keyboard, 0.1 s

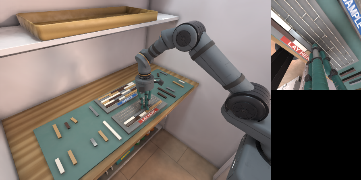R 82 568 582, 9 99 -10, -69 14 71, 24. Camera 612, 2 61 79, 100 -4 0

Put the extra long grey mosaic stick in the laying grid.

> f1 i1 x5
